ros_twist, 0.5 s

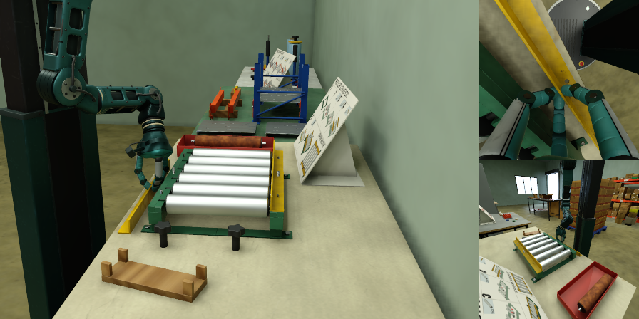R 149 120 34, -5 -3 -100, -87 50 3, 1, tips 0 -7 152, 11 6 152, -6 4 151. Base. Camera 1078 -813 551, -53 78 -32, 82 57 1

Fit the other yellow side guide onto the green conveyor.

twist: {linear: {x: 0.001, y: -0.001, z: 0.046}, angular: {x: 0.00, y: 0.00, z: 0.00}}
gripper: {position: 0.022}
thumb: {thumb_x: 0.000, thumb_y: 0.013, thumb_z: -0.010}
index: {index_x: -0.017, index_y: -0.011, index_z: -0.017}
middle: {middle_x: 0.016, middle_y: -0.011, middle_z: -0.016}
cmd_vel: {linear: {x: 0.000, y: 0.000}, angular: {z: 0.000}}
